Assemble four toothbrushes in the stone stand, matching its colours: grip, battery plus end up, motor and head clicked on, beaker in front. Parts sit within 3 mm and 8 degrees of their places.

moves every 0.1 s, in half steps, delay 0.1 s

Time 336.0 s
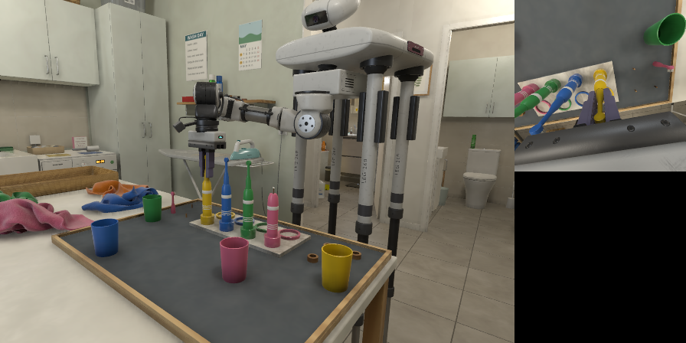C510 R464548460498600497422500562014e468496551

hold
R498518501
R498510501
R500500500
R500494500
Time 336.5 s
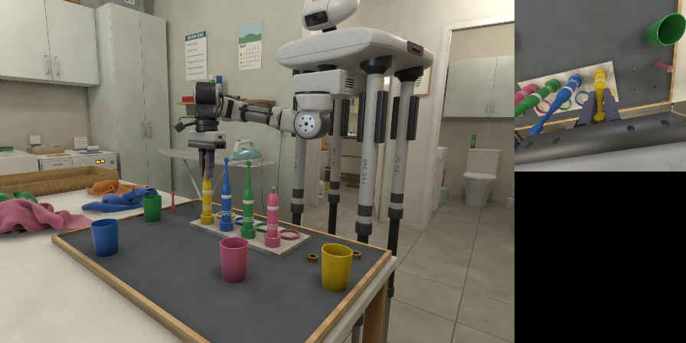C510 R464547460499600498422500562014e468496551

R500492500
hold
hold
hold
R500504500
R500506500500500500513
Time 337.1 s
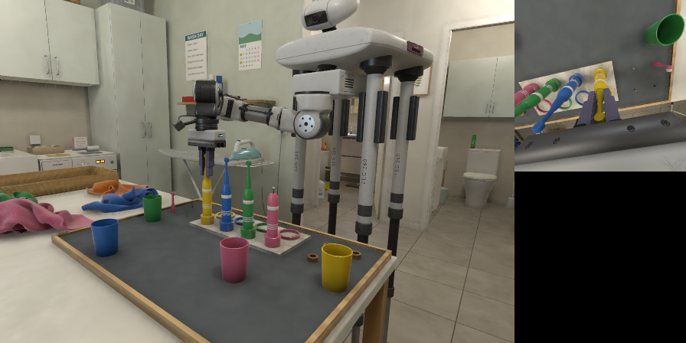C510 R464547460499600498422500562014e468495551

R500506500
hold
hold
hold
hold
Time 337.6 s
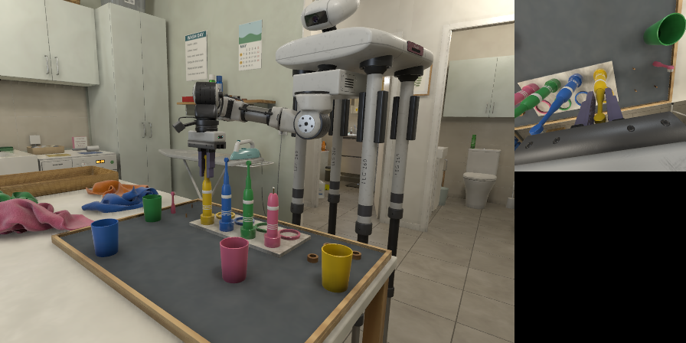C510 R464548460499600498422500562027e468496551

hold
hold
R500486500
R500470500
R500444500
R500424500
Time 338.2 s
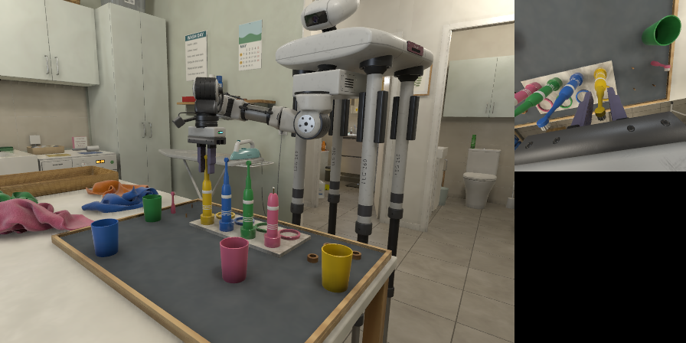C510 R464541460499600498422500562027e468492551

R499412503
R494416505
R479448520
R463486532
R447524545501500497500
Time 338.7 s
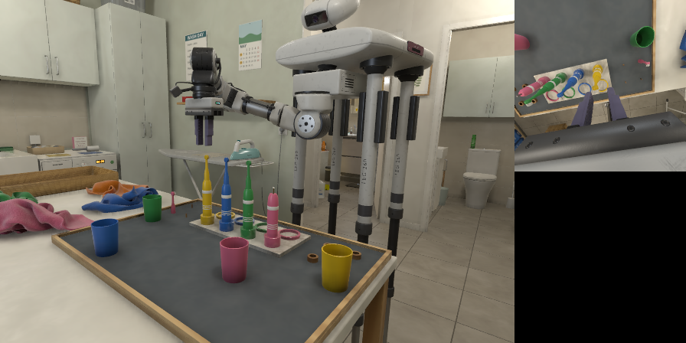C510 R459525464499600498422500562027e471486553

R439548551
R436556555
R436558555500500500505
R434558556
R436558555503500501500
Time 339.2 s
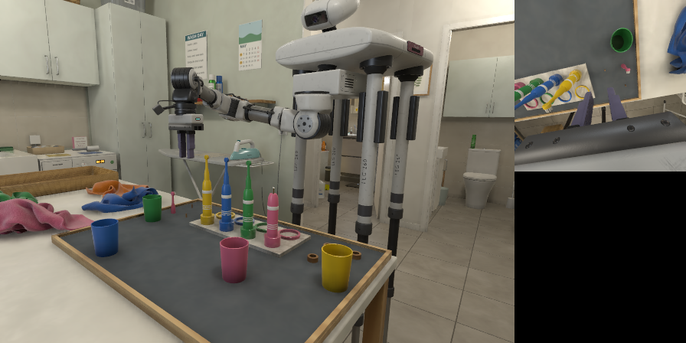C510 R442539479500600498422501562027e474497563

R440564553503502501500
R447570545
R463576532
R478578518
R491562509
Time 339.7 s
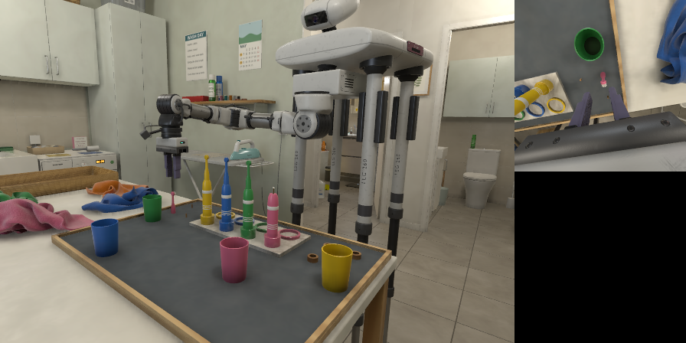C510 R431558489500600499422501563032e477507567

R496540502
R500518500
hold
hold
hold
R500510500
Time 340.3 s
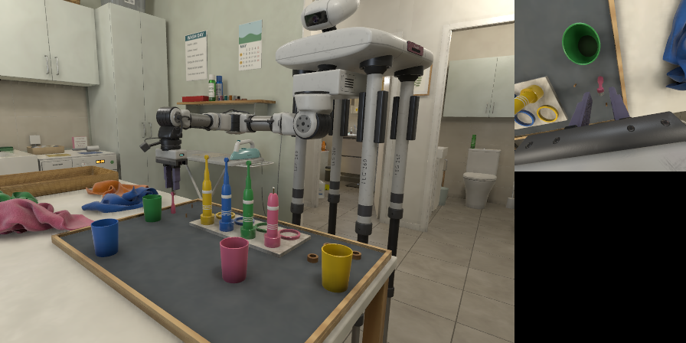C510 R430564490500600499422500563032e477510567

R500522500
R500540500
R498554501
R498562501
R500558500
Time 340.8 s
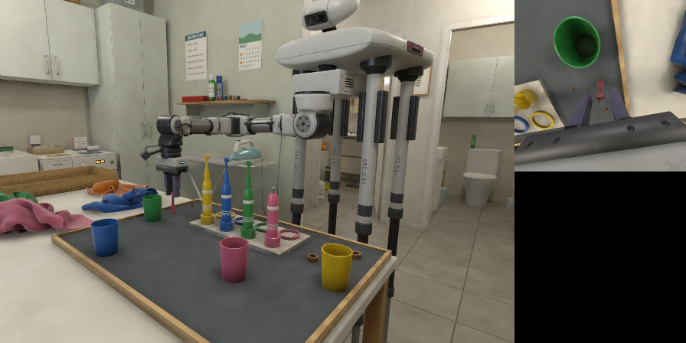C510 R430573490500600499422501563032e477515567

R500546500
R500530500500500500468
R500516500
hold
hold
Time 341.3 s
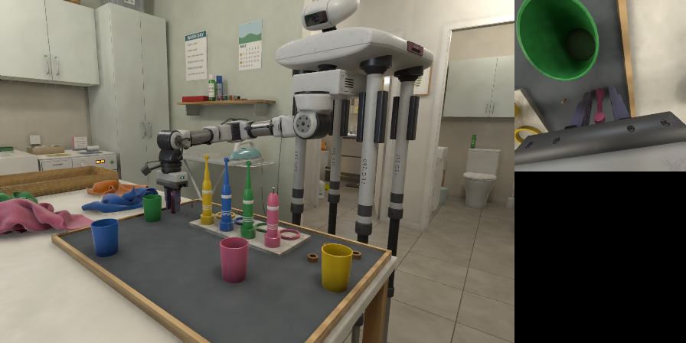C510 R430583490500600499422501563026e477519567

R500500500
hold
hold
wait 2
R500486500
R500466500
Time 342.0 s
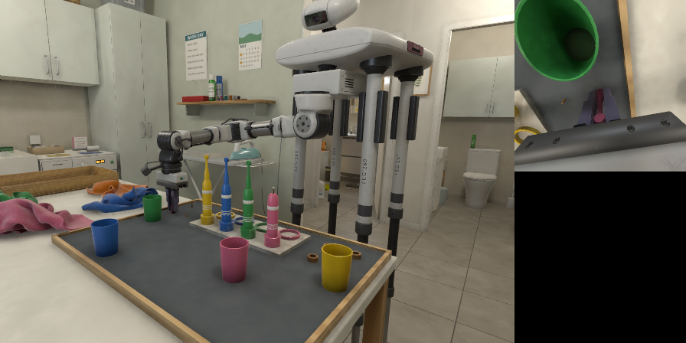C510 R430582490500600499422501563014e477518567

R500438500
R502414499
R505398497e495454498
R508394494e495454496
R515394486
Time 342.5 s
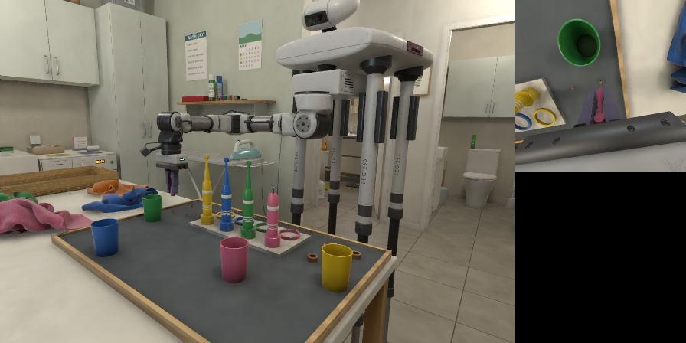C510 R431562489500600499422500563014e477507567

R525396478
R536404470
R545412461
R557424453
R567434446499498498500
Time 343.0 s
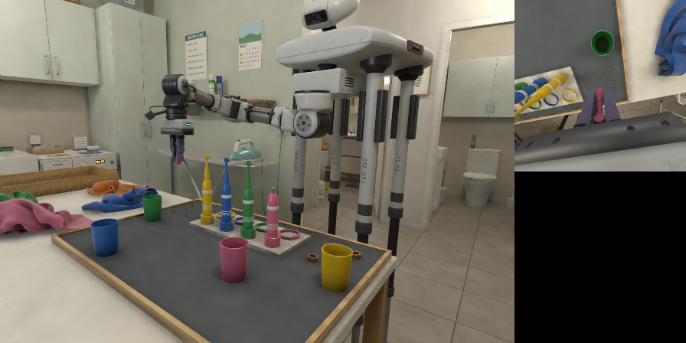C510 R440535482500600499422500563014e475493562

R573446440e498436470
R576460437e500430464
R580470432e492450457
R582478431e486466451
R583484433e482476442
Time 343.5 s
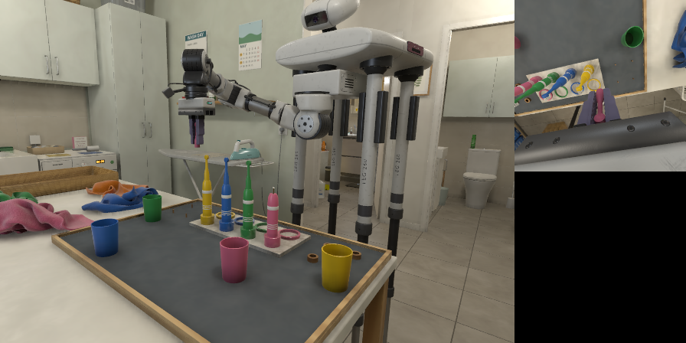C510 R460523465500600499422501562014e473479552

R584484431e476488436
R584484431
R582486431
R585488432
R585494432e488482414
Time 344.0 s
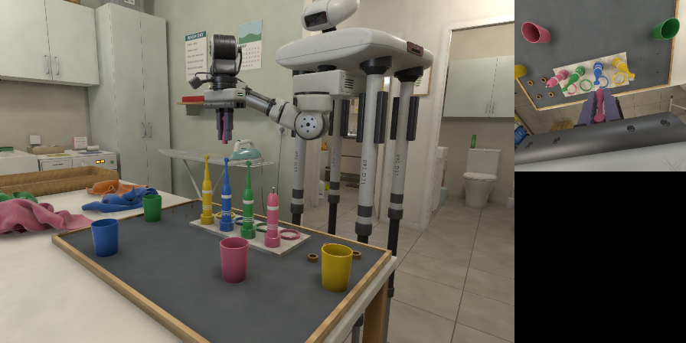C510 R483519446500600499422501562014e468473532

R584504431e487494408
R580516432e482518399
R576534437e485524404
R568554443e495518415
R551572459
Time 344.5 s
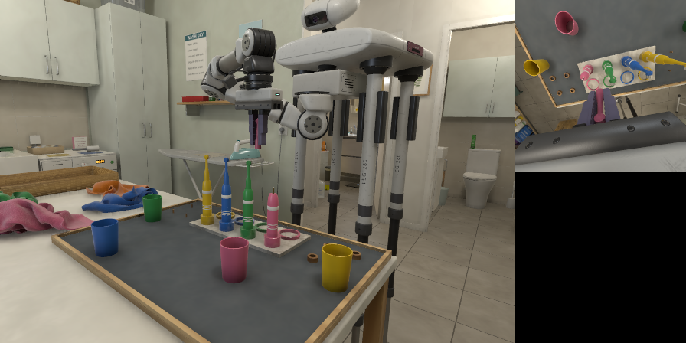C510 R504524428501600499422501562014e464475507

R534580474
R516564487
R504542495500502500500
R500520500
R500506500
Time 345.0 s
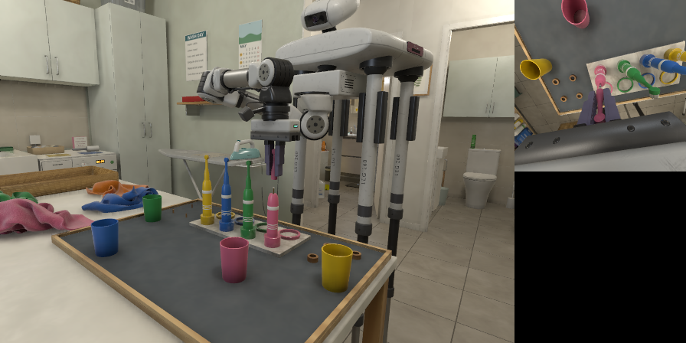C510 R511540423501600499422501563014e463480500

hold
hold
R497508499498498501500
R496516497497498504500
R497524499
R499528498
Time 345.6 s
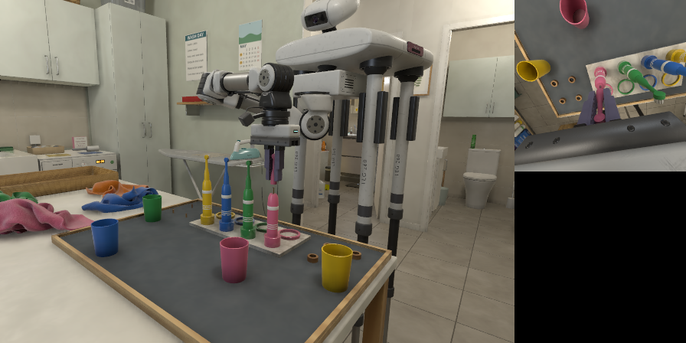C510 R510543422500600498422501562014e463481500

R500528500
R500530500
R500532500
R498534501
R497528499
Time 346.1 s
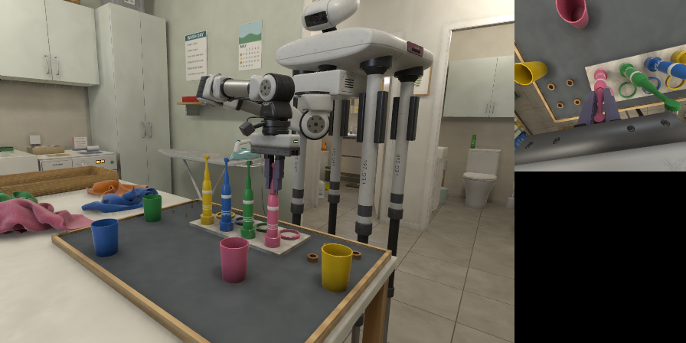C510 R511548422499600497422501562014e462483499

R498526501
R498518501
R498510501
R498502501
R498494501
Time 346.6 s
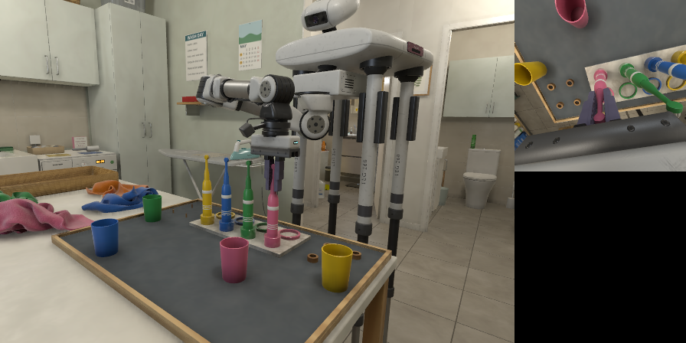C510 R510548422500600498422501562014e462483500

hold
R500494500
hold
hold
R500504500
